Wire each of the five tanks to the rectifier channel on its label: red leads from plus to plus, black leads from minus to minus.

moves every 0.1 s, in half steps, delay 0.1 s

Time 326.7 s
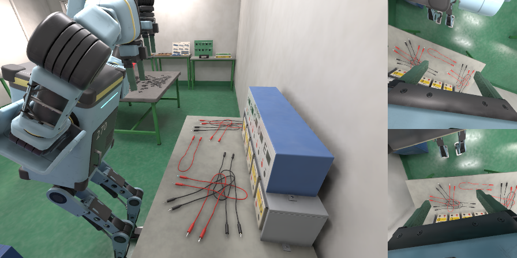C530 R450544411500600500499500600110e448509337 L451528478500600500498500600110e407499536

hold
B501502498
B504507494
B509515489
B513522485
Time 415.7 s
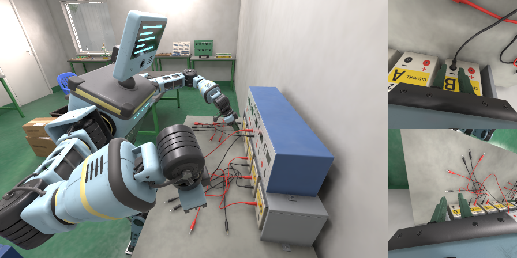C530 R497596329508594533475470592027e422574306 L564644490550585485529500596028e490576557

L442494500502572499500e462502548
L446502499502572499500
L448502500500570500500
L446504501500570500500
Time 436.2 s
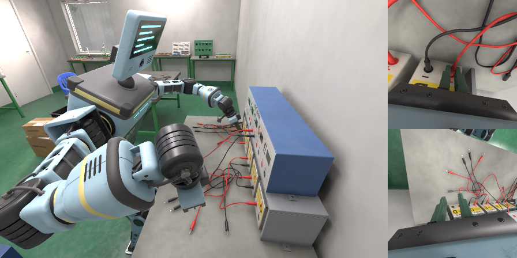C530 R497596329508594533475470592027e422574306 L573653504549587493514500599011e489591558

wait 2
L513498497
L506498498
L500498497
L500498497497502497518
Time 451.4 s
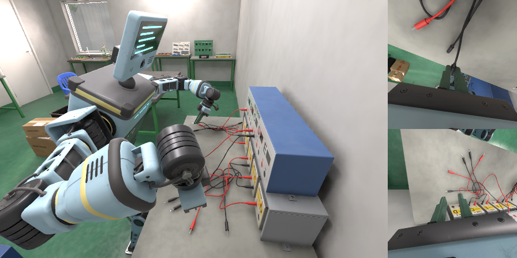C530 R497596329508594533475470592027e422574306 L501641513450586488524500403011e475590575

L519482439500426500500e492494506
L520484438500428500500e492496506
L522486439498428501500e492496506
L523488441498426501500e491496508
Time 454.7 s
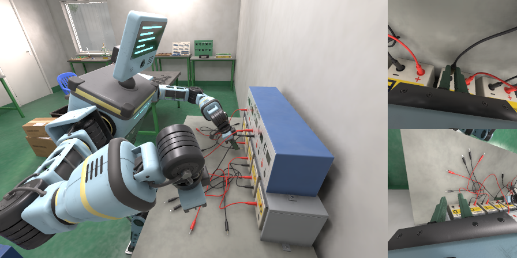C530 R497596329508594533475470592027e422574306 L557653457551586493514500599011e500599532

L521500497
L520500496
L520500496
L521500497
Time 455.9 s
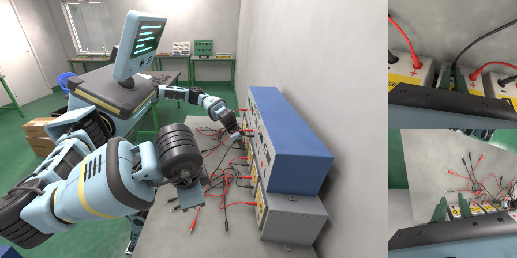C530 R497596329508594533475470592027e422574306 L567653456548588494514500599011e502598525

L512500498
L504500499
L500500500
L499500498499500498518
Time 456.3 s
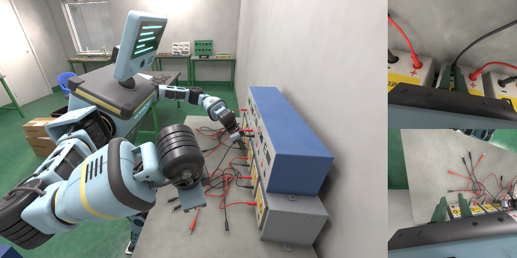C530 R498596329508594533475470592027e422574306 L567653456550587493514500599011e502598526

hold
hold
L498500501
L496496501
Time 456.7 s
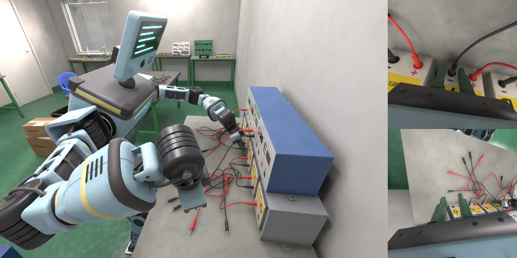C530 R497596329508594533475470592027e422574306 L567653455550586493514500599029e501598526

L479480503500506500500
L457460505502512499500
L433438510502520499500
L413422512500526500500e486460564
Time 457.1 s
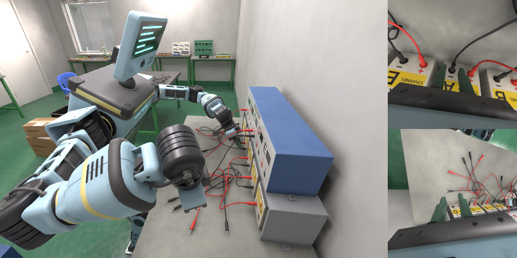C530 R498596329508594533475470592027e422574306 L560646456550586490520500598029e501597531

L403414512500530500500e484454564
L401416511500534500500e481458561
L406430507500546500500
L416444503500558500500
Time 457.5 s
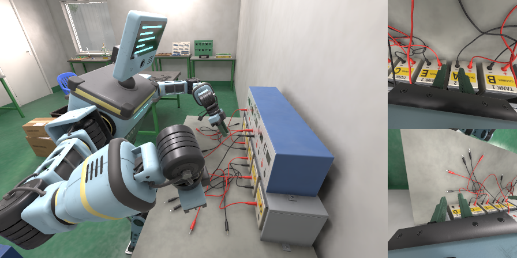C530 R497596329508594533475470592027e422574306 L539628458546586477544500590029e497588544

L438472501501568502500
L459496498501572502500
L469506495500574500500
L471508496499572498500e485508523
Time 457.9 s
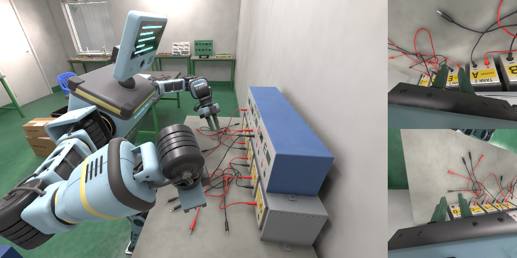C530 R497596329508594533475470592027e422574306 L526623458529586458583500556029e492586555

L467508499499572498500e490506513
L466508500500574500500
L469510500500574500500
L469510500499572498500
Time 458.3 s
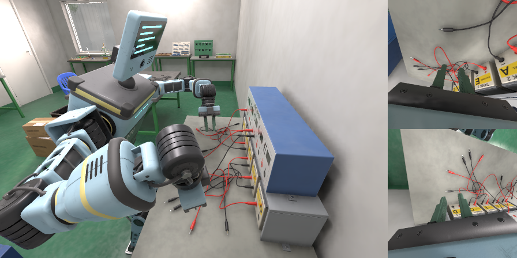C530 R497596329508594533475470592027e422574306 L519625458502586449600501504029e490588558

L469508503499572498500
L468508506502574499500
L468510506502574499500e520504465
L468510506499572498500e518502466
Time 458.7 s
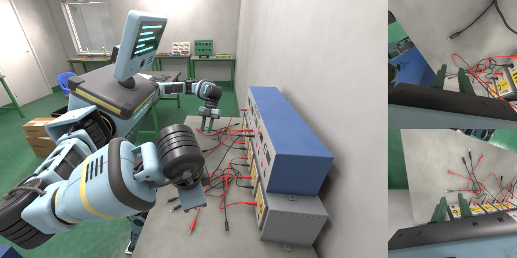C530 R497596329508594533475470592027e422574306 L512627459474586456587501450029e493592553

L472516508499572498500e519508460
L482530507500570500500e519512455
L504562505500560500500
L521586500499544498500
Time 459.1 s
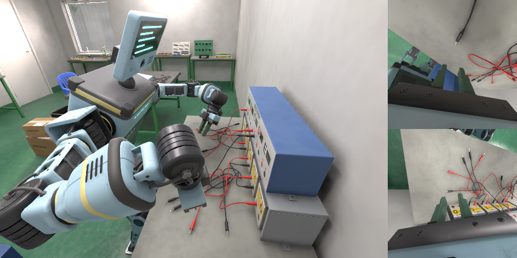C530 R497596329508594533475470592027e422574306 L507632460454585474549500413029e497593544

L520578499500526497500
L511554501500512497500
L504530502500504500500
L502516499500502500500
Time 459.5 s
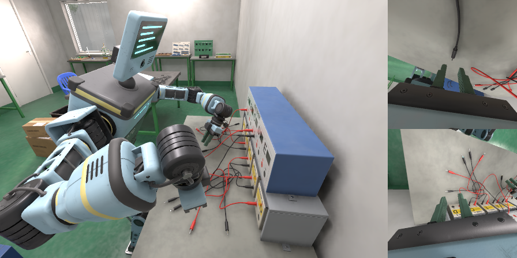C530 R498596329508594533475470592027e422574306 L510647461451585483533500406029e498600537

hold
L500502500
hold
hold
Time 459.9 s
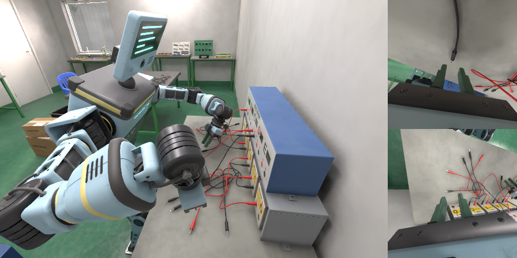C530 R498596329508594533475470592027e422574306 L511649460451585483532500405029e498601536

hold
L498524501500498500500
L497546503502494499500e494516505
L498552501e496516501
L500540500
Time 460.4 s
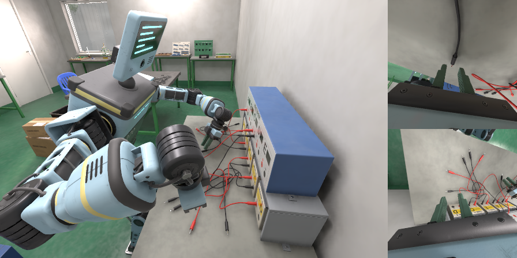C530 R497596329508594533475470592027e422574306 L510654461451586483534500406029e498604537

L500524500
hold
L500500500
L500500500500500500472
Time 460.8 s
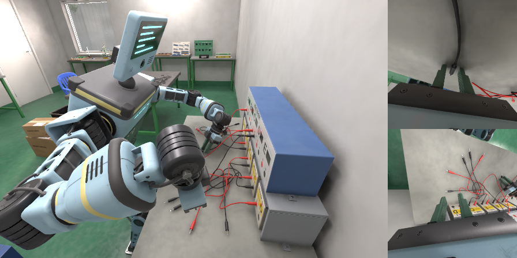C530 R497596329508594533475470592027e422574306 L510660461452586483535500406029e497606536

L500500500
hold
hold
hold
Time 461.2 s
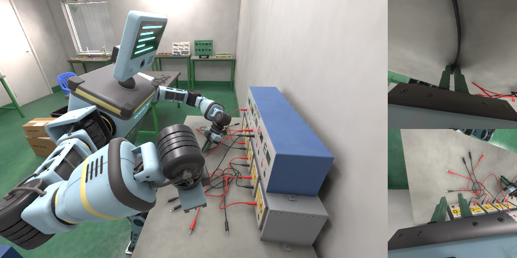C530 R497596329508594533475470592027e422574306 L510660461452586483535500406011e497606536

hold
L499470498500494500500
L494438500500488500500
L483408501500480500500
L471392503500472500500e494452545
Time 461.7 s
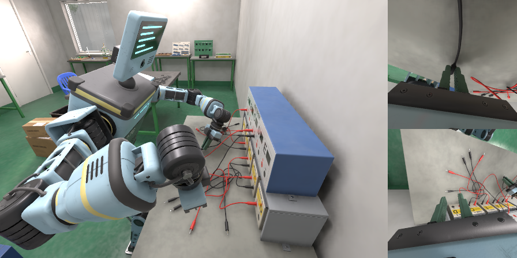C530 R498596329508594533475470592027e422574306 L510655461452586481538500407011e497603538

L480396507500454500500e486450557
L492412509500438503500e477462562
L509436511498432504500e473472560
L523454512498430501500
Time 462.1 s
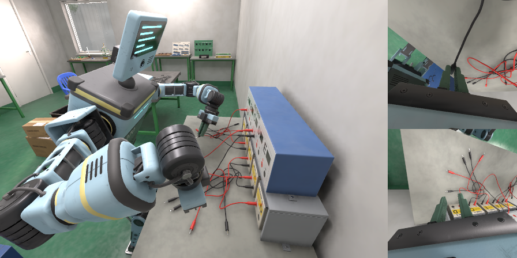C530 R497596329508594533475470592027e422574306 L506631462463586466568500426011e494594550

L529462515498428501500
L530462514498426501500
L530464517501428502500
L530462517501428502500e478468532
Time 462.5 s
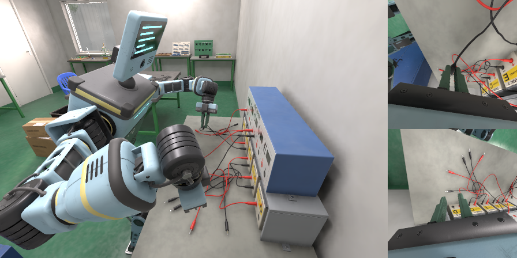C530 R498596329508594533475470592027e422574306 L511623464483586451594500466011e488589561

L530462517498428501500
L530462519500428500500
L529462522501426502500
L529462522500426503500
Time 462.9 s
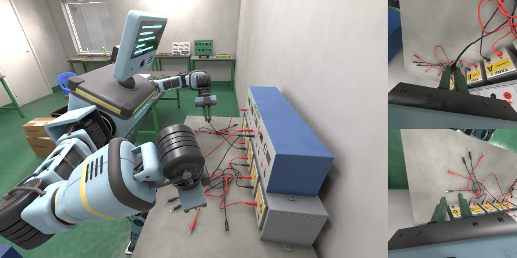C530 R497596329508594533475470592027e422574306 L518613469515586451596499528011e484582567

L528464523498428501500
L529464525500428500500e508464488
L542468527500426500500
L559476529498428501500
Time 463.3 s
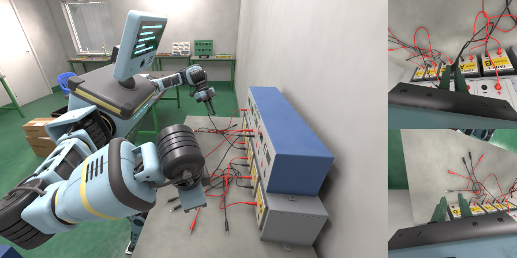C530 R497596329508594533475470592027e422574306 L525605474539586466567500575011e484576565

L588494530500440503500
L611516529501454502500
L608538521500464500500e524510466
L590544513499474498500
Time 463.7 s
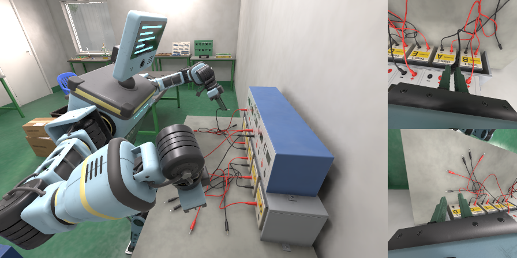C530 R497596329508594533475470592027e422574306 L543603481549586487527500596011e489574558

L562530505499486498500
L538514499
L519502497
L509500498
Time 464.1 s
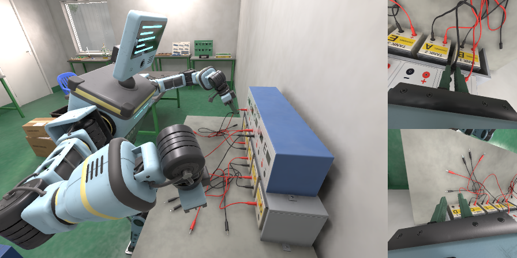C530 R498596329508594533475470592027e422574306 L558610482551586493514500599011e493576553

L504500499500500500500
hold
hold
L514502498
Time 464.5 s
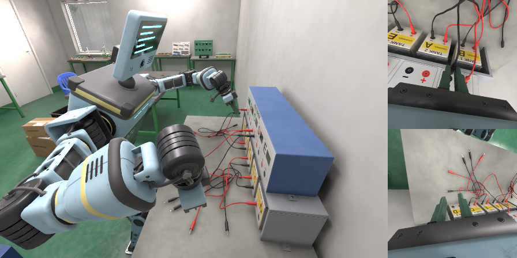C530 R497596329508594533475470592027e422574306 L559610482551586493514500599011e493576552

L531502497
L533502495
L526500496
L521500497
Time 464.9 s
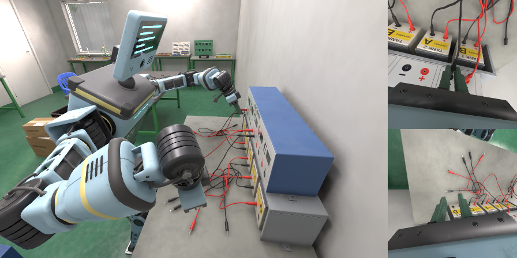C530 R497596329508594533475470592027e422574306 L564610482551586493514500599011e495577549

L520500499
L521500497
L526500496500500497500
L529500497
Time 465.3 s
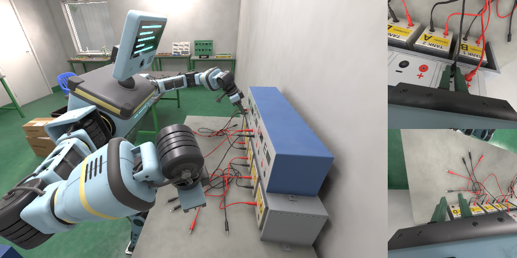C530 R497596329508594533475470592027e422574306 L568610481551586493514500599011e496577546

L531500497e505496488
L529500497e502494493
hold
hold
